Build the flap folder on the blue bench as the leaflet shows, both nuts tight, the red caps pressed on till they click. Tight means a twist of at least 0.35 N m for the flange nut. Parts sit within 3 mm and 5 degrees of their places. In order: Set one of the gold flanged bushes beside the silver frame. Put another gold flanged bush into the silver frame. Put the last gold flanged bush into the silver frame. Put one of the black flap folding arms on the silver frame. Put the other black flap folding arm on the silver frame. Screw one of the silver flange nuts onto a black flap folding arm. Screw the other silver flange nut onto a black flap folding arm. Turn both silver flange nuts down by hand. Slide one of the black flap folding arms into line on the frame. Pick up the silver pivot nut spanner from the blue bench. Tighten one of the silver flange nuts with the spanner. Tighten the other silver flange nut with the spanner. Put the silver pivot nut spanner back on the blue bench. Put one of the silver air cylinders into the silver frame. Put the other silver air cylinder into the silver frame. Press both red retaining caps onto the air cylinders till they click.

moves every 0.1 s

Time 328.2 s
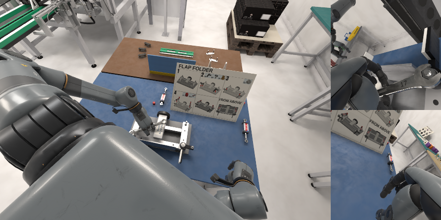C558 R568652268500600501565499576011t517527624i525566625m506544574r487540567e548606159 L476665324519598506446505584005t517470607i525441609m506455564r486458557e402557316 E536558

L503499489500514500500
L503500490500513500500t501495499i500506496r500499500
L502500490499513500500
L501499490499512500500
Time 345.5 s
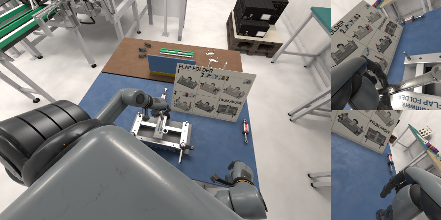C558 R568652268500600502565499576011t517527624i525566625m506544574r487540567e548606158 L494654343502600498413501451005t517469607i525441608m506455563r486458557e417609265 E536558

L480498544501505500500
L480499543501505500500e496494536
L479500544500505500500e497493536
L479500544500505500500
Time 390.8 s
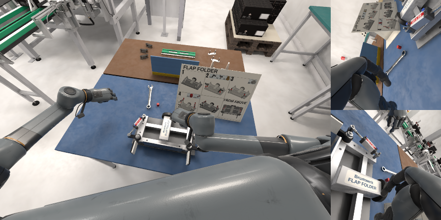C558 R520650325513596523423495564019t517520624i526569625m506544575r487540567e614583269 L421651365496587550404511473018t517478624i526430625m506456575r487460566e388586255 E488558

R555500495501505499500t499502500i500501500m500501500r500500501
R556501496501505499500m500500501r500500501
R555501496502506499500r500500501
R555501496502506498500
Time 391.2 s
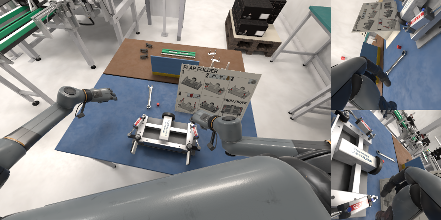C558 R544650323516596523428495570016t516523624i526569625m506544575r487540567e624563259 L421651365496587550404511473018t517478624i526430625m506456575r487460566e388586255 E488558

R555502496502506498500
R555503496502506499500t501500500
R555504496502506499500
R555504497502506499500
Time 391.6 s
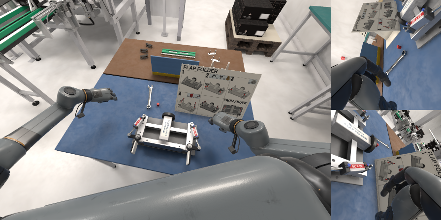C558 R567651321519595524434494575017t517522624i526570625m506544575r487540567e626548249 L421651365496587550404511473018t517478624i526430625m506456575r487460566e388586255 E488558

R556504497502506499500
R558504498502506499500 L506501501
R558504499502506498500 L516503502500498500500
R557505502502506498500 L526505504500497500500
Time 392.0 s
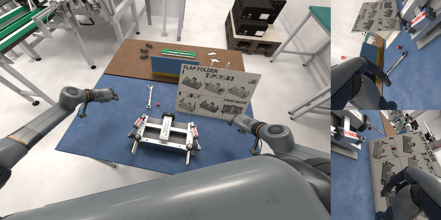C558 R592652321523594525441493580017t517522624i526570625m506544575r487540567e624552229 L424652365496587550405511472018t517478624i526430625m506456575r487460566e388586256 E488558

R556507505502506499500 L533506507500496500500
R554508510502505499500 L537507507500495501500
R552510514501505499500 L537508507500495501500
R550511519501504499500e495528506 L537509506500496500500
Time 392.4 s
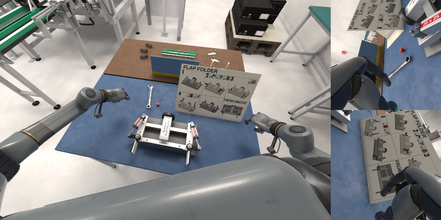C558 R615656325526593525447492584017t517522624i526570625m506544575r487540567e620563222 L439655368492587549407510466018t517478624i526430625m506456575r487460566e391586262 E488558

R547512524501503499500 L535508506500496500500
R543513528501503499500 L534508506500495500500
R539513532 L533509506501495500500
R533513536500502500500 L534510506500496500500
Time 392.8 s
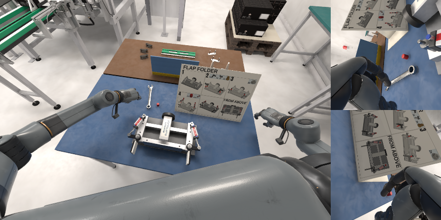C558 R632661335527593526450491586017t517522624i526570625m506544575r487540567e619576231 L452658371489586549409511460018t517478624i526430625m506456575r487460566e396585270 E488558

R526512540 L533510506500496500500e517491526
R518511542501502499500 L532510506500496500500
R510509543 L532510505500496500500e522495522
R504508543 L531509505500496499500
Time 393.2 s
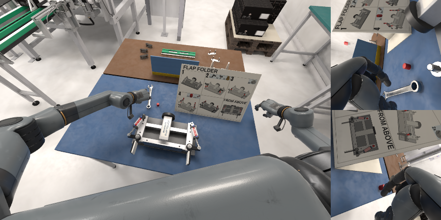C558 R642667352527593526451490587017t517522624i526570625m506544575r487540567e617584250 L466663373486586549411511455018t517478624i526430625m506456575r487460566e405581281 E488558

R501507543 L530510504499496499500
R498507540 L529510504499496500500
R497505536 L530510505500496501500e530528495
R496503530 L527510505500497500500e530528492
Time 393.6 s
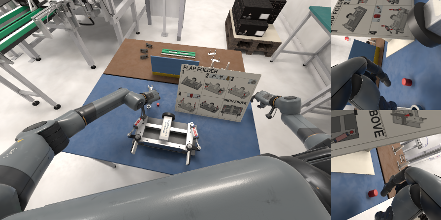C558 R643670372528592526451490587017t517522624i526570625m506544575r487540567e610589270 L481668375483586547414511449018t517477624i526430625m506456575r487460566e417591281 E488558

R495502523 L522508503500497500500
R496500514 L513505502
R498500506 L505502500
R500499501 L501499500501500500500
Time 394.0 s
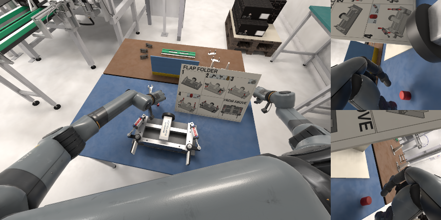C558 R641671380528592526451491587017t517522624i526570625m506544575r487540567e606590278 L487671377482587547416511447018t517477624i526430625m506456575r487460566e424596280 E488558

hold
hold
hold
hold
L499500500
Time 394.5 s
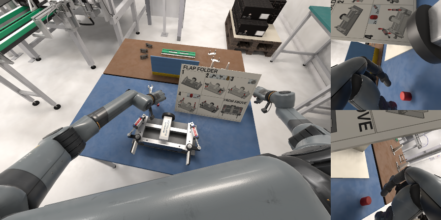C558 R641671380528592526451490587017t517522624i526570625m506544575r487540567e606590278 L488670377482586547416511447018t517477624i526430625m506456575r487460566e424596280 E488558

R500500501 L498500500
hold
hold
R499501499 L500501500
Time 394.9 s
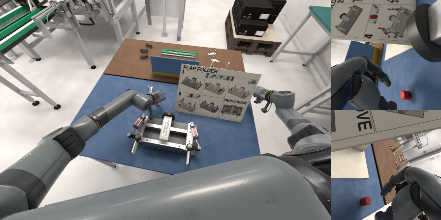C558 R641671380528592526451490587017t517522624i526570625m506544575r487540567e605591279 L487670377482586547416511447018t517477624i526430625m506456575r487460566e424596280 E488558

R496505499499500500500 L500506500
R493509500499499501500 L500511500
R493515500499499501500 L500516500
R495518500 L500518500
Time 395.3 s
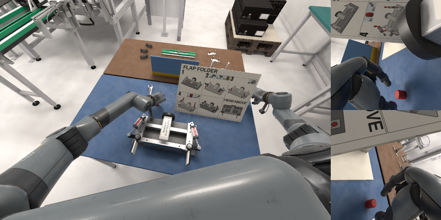C558 R639675380527593525451491586017t517522624i526570625m506544575r487540567e603592281 L487675377482586547416511447018t517477624i526430625m506456575r487460566e426596281 E488558

R497517500 L501516500
R498512500 L500511500
R499506500
L499501499
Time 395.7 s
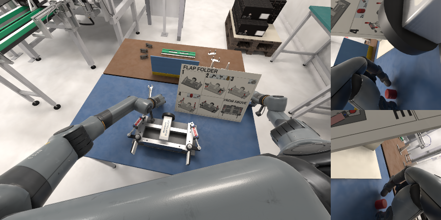C558 R638680380527593525451491586017t517522624i526570625m506544575r487540567e597594286 L487680377482586547416511447018t517477624i526430625m506456575r487460566e430596282 E488558

hold
hold
Rt500503500i500497500 Lt500497500i500503500
Rt500505500i500495500 Lt500495500i500506500
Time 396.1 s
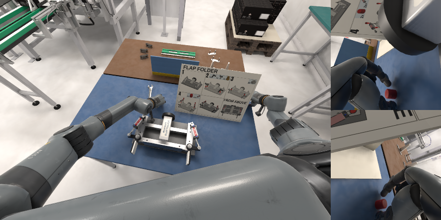C558 R638680380527593525451491586015t517524624i525568625m506544575r487540567e597594286 L487680377482586547416511447016t517476624i525432625m506456575r487460566e430596282 E488558

Rt500505500i500495500 Lt500495500
Rt500505500i500495500 Lt499495500i499506500
Rt500504500i500495500 Lt499496500i499506500
Rt500504500i500495500 Lt500495500i500506500
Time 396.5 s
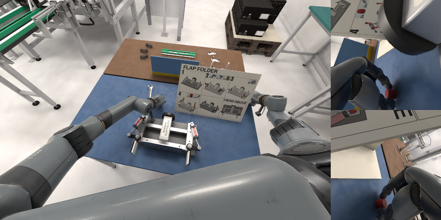C558 R638680380527593525451491586006t517530624i525562625m506544575r487540567e597594286 L487680377482586547416511447007t516470624i525439625m506456575r487460566e430596282 E488558

Rt500504500i500495500 Lt500495500i499506500
Rt500501499i500498499 Lt501496499i500504498
Rt500505498i499495498m500500498r500500498 Lt501494498i499507497m500500497r500500498
Rt501506498i500494498m500500497r500500497 Lr500500497
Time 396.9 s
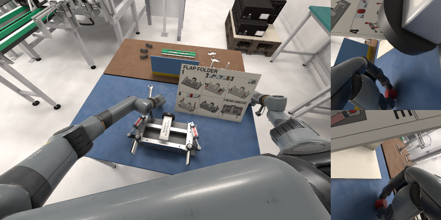C558 R638680380527593525451491586005t517530623i525560625m506544575r487540566e597594286 L487680377482586547416511447005t516470624i525440625m506456574r487460566e430596282 E488558

Rm500500497r500500497 Lt501491498i499508498m500500497r500500497
R500500499m500500497r500500497 Lm500500497r500500497
Rm500500497r500500497
Rm500500497r500500497 L500500500t502493498m500500497r500500497
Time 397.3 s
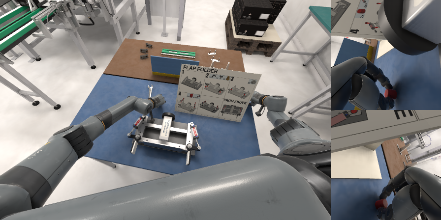C558 R638680380527593525451491586004t516531623i525560625m506544570r487540562e597595286 L487680377482586547416511447004t515469624i525440625m506456570r487460562e430596282 E488558

hold
Rm500500497r500501498 Lt503493498m500500497r500499498
R500498500 L500499500
R502492498 L500491500
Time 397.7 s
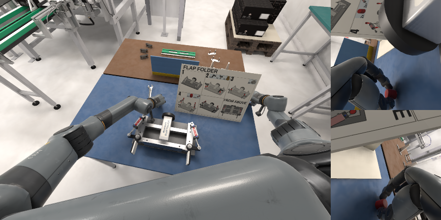C558 R638680379527593525450491586004t516531623i525560625m506544567r487541560e598594285 L487679377482586547416511447004t516469623i525441625m506456566r487459559e430596282 E488558

R504486495 L500482500e489500496
R506483486 L500472500e484499495
R507484475 L499465500e482498495
R502488464 L498462499e480495496
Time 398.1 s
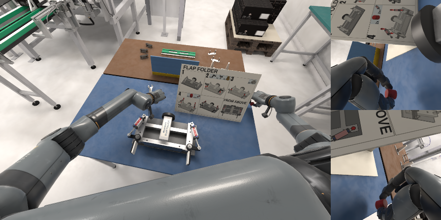C558 R641673372528593525451492587004t516531623i525560625m506544567r487541559e608591273 L487667377482586547416511447004t516469623i525441625m506456566r487459559e423596280 E488558

R495491457 L497463497500502500500e480492498
R491493452 L494468492500507500500e476488498
R490493452 L491474487500510500500e472485498
R487491453500498501500 L489484483500512500500
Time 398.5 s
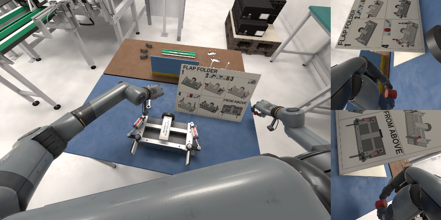C558 R637671354527593525451492587004t516531623i525560625m506544567r487541559e616585249 L485655374486586549412511455004t516469623i525441625m506456566r487459559e412591279 E488558

R484489454500496501500 L488493483500513500500
R481485457499493500500e503482456 L488498483500513500500
R476482460499491501500e501480460 L488499483499513500500
R471480463499489501500e501476465 L488499482499514500500
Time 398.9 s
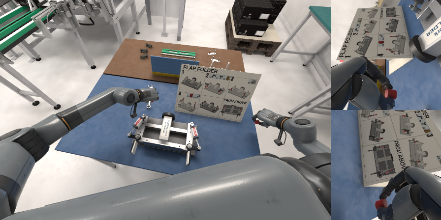C558 R627663333524593527442492581004t516531623i525560625m506544567r487541559e619576230 L480652365496586551404510475004t516469623i525441625m506456566r487459559e403587275 E488558

R467480466499488501500e499477469 L489499483500514500500
R461482473499486501500e499481477 L489499483500513500500
R456485481499485501500 L488499483500513499500
R452489490499484501500 L488499483500514499500
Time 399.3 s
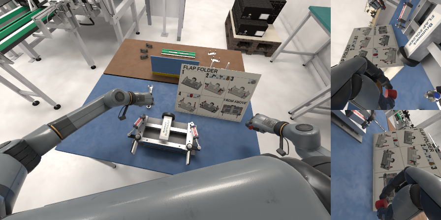C558 R609655322517594530426492567004t516531623i525560625m506544567r487541559e619567220 L475652358507586550401511495004t516469623i525441625m506456566r487459559e399590268 E488558

R450493496500484501500 L489499484500514500500
R449495502500485501500 L489499484500513500500
R449496505501485501500 L489499484500513500500
R449497506501485501500 L489501484500513500500
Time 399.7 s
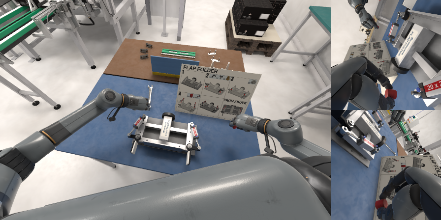C558 R586653323509594534413491548004t516531623i525560625m506544567r487541559e621564224 L471651350517586548402511515004t516469623i525441625m506456566r487459559e396591262 E488558

R449497507500485501500 L490504485499512500500
R449496508500485501500e506503531 L493510489499508500500
R449497508501485500500t503505499r500501499 L497513496
R450498508501486500500 L500510499500501500500
